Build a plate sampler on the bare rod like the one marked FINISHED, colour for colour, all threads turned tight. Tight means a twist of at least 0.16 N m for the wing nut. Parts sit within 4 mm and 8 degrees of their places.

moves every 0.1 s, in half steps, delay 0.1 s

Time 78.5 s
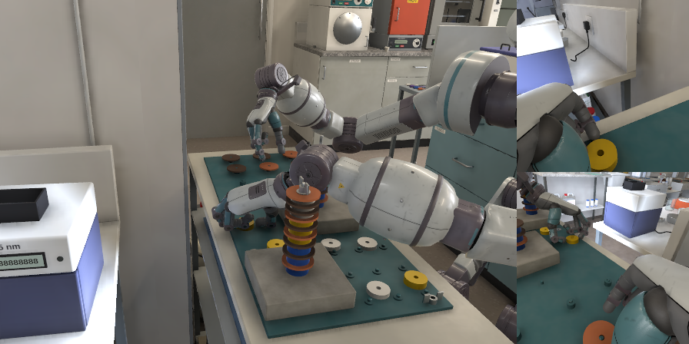C522 R516605553531591471432500427043t521514653i521602655m509554592e594618641 L498618466492591542599503512029t525476633i525408635m508445593e634589403

Lt499495500
Li501505500
Lt500495500i501505500
Li501505500
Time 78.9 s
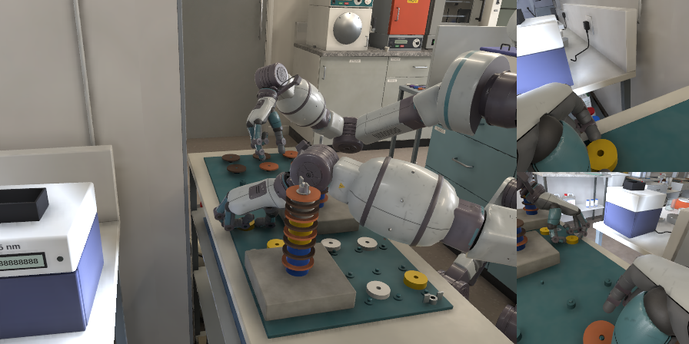C522 R516605553531591471432500427043t521514653i521602655m509554592e594618641 L498618466492591542599503512024t525473633i525414635m508445593e634589403

Lt500499500i500501500
Lt499497499i500502498m500500497
L497504500m500501496
L497500500t499496499i500504499m500500496
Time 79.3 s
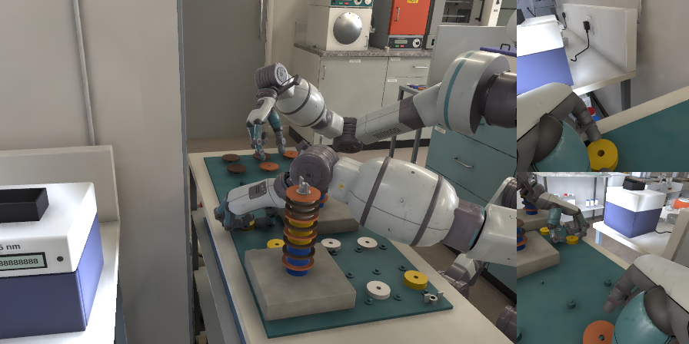C522 R516605553531591471432500427043t521514653i521602655m509554592e594618641 L498618466492591542599503512022t525472633i525415635m508445591e635589403

L497492500m500500496
L498480499t500498499m500500496
L500466500t500499500i500503499m500500496
L510446500
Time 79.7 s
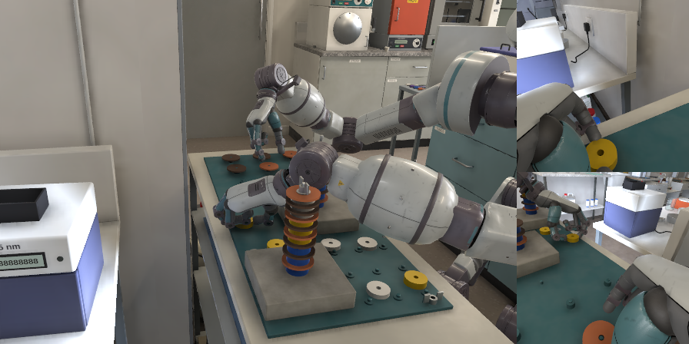C522 R516605553531590471432500427043t521514653i521602655m509554592e594618641 L498616466492591542599503512021t524471633i525414635m508446585e634589403

L520426499m500500499e504462481
L542414500m500500501e520458465
L562412499e531462456
L576416499e539470451
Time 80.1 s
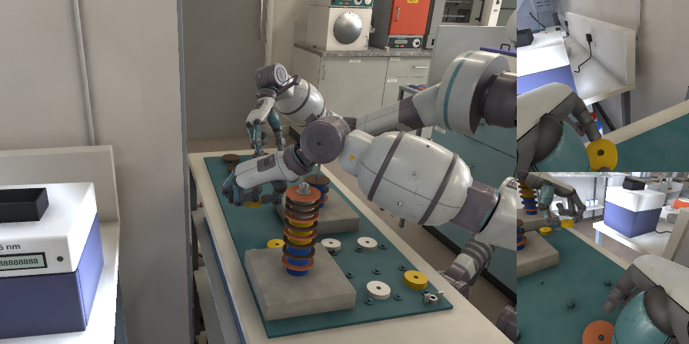C522 R516605553531590471432500427043t521514653i521602655m509554592e594618641 L504601466491591541599504512021t524471634i525414635m508446584e635582399

R500500500 L580418497e540470453
L582420498e538468456
L582418498i501504499e539466459
L580418497m500500499e536464462
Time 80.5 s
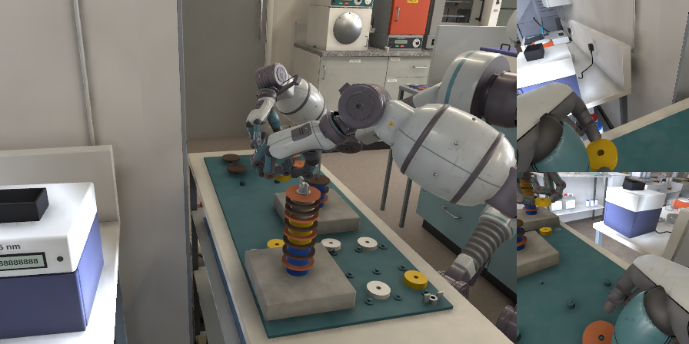C522 R516605553531590471432500427043t521514653i521602655m509554592e594618641 L522582465491591541599504513021t524471634i525414635m508446585e645574387

L582418498t500498499i501505499m500500498e537462465
L580418500m500499497e535462468
L575422504e531462473
L553446522e511470488
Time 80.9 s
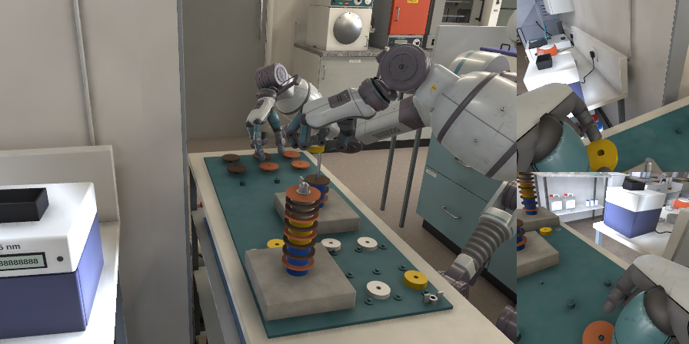C522 R516605553531590471432500427043t521514653i521602655m509554592e594618641 L536568465491591541599504513021t524471634i526415636m508445582e651569382

L525472542m500500499
L504498537
L493506517t500499499i500503499
L493512500m500501502
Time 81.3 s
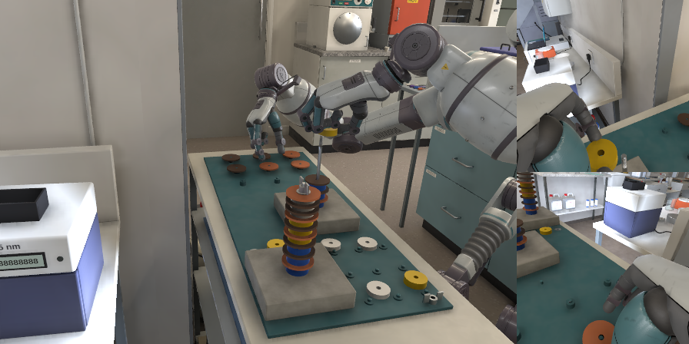C522 R515605553531590471432500427043t521514653i521602655m509554592e594618641 L541563471491591541599504512021t524471634i526415636m508445581e651564381

L495510497m500501503
L497506498
Lm500500502
hold
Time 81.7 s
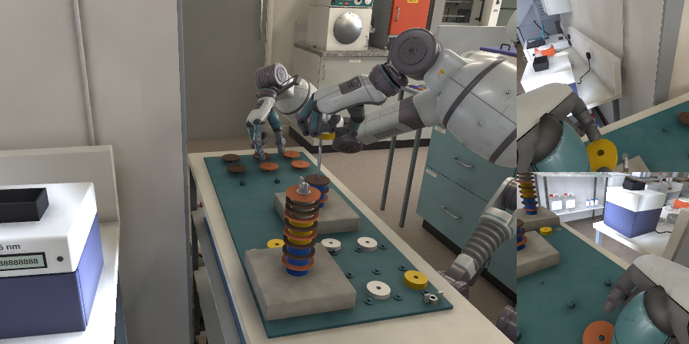C522 R516605553531591471432500427043t521514653i521602655m509554592e594618641 L540564470492591541599503512021t524471633i525414636m508446584e651565382

hold
R493516493 L502500514
R488532486 L503498527
R488540489 L502498536502500501500
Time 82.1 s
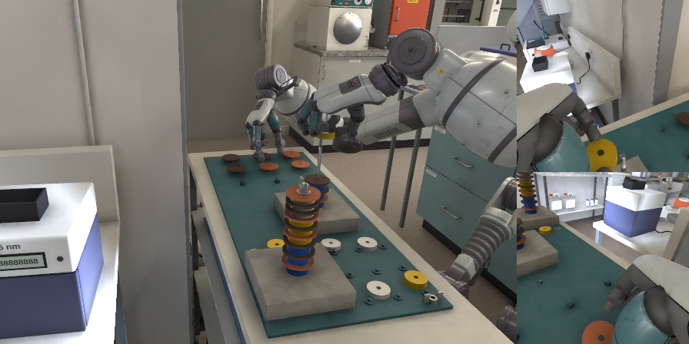C522 R515607552531591471432500427043t521514653i521602655m509554592e594618641 L541564472492591542599504512021t524471633i525414636m508446585e650565382

R493536495 L501498533
R498526499 L503500524
R500518497 L502500514
L499504504
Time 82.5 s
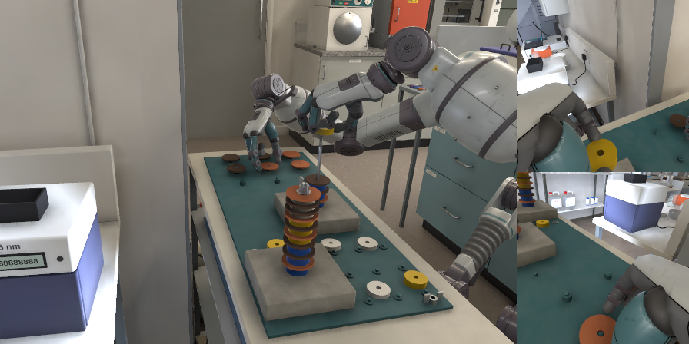C522 R514613551531590471432500427043t521514653i521602655m509554592e595620640 L541564478491590542599504512021t524471633i525414636m508446585e648565384

R500504500 L496506502
L494508501
L494508501
L496510499
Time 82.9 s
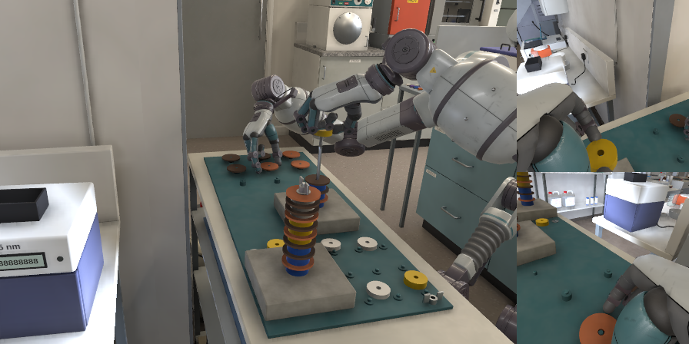C522 R514614551531591471432500427043t521514653i521602655m509554592e595621640 L540565478491590542599504512021t524471633i525414636m508446585e647566384

L497510500
hold
hold
hold
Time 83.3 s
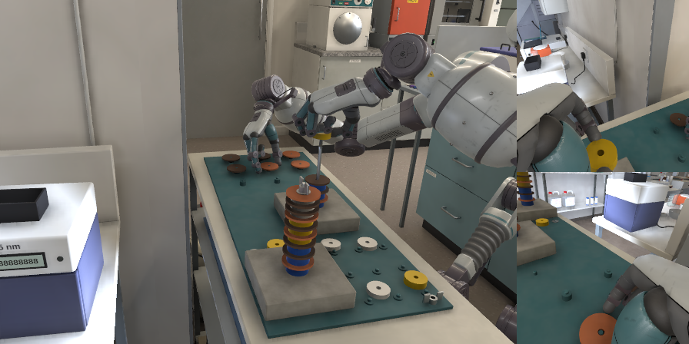C522 R514614551531591471432500427043t521514653i521602655m509554592e595621640 L540567478491590542599504512021t524471633i525414636m508446585e647567385

Rt500502500i500498500 L500504500
Rt500505500i500495500 L501512498
Rt500505500 L501534498e508512496
Rt500505500i500495500 L500558500
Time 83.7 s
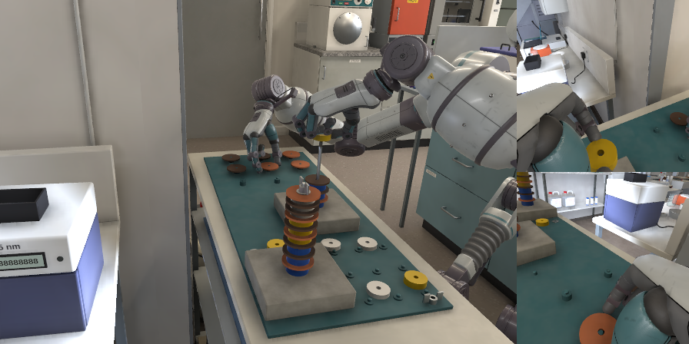C522 R514614551531591471432500427038t522517653i521598655m509554592e595621640 L540568478491590542599504512021t524471633i525414636m508446585e647568384

Rt500504500i500495500 L500576500
Rt500504500i501495500 L500582500
Rt500504500i501494500 L500578500
Rt500502500i500497500 L500568500e514536498
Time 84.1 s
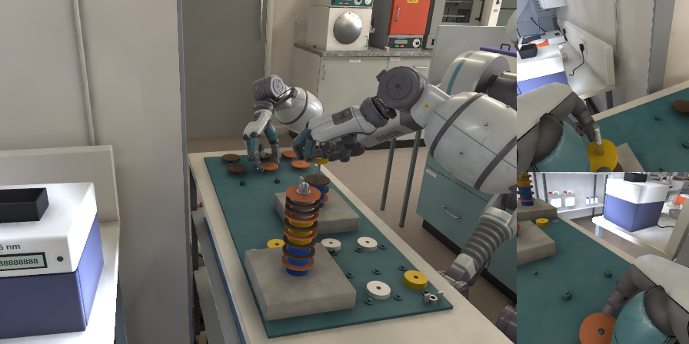C522 R514614551531591471432500427032t521521653i522593655m509554592e595621640 L540583478491590542599504512021t524471633i525414636m508446585e650576384

Rt500505499i500495499m500500497 L500548500
Rm500499496 L501530498
Rt501507499i501493499m500500496 L500514500t500499500i500501500
Rm500500496 L500504500t500501500i500499500
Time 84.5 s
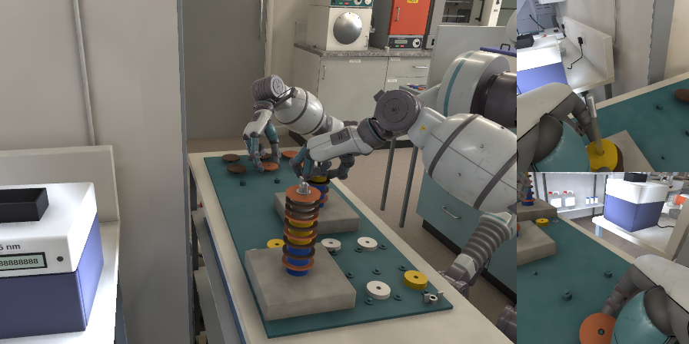C522 R514614551531591471432500427031t521521653i522592655m509553589e595621640 L540592478491590542599504512021t524471633i525414636m508446585e652582383

Rm500500496
Rm500500496 Lt500501500i500499500
Lt500502500
Rm500501497 Lt500504500i500497500
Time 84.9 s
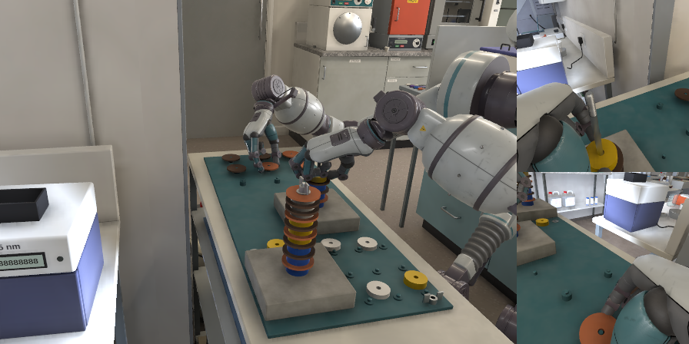C522 R514614551531591471432500427031t521521653i522592655m509554584e595621640 L540593478491590542599504512023t524472633i525413636m508446585e652582383

Lt500506501i500495499m500500502
Li499496499m500500505
Lt499503501m500500506
Lt499500500m500500505
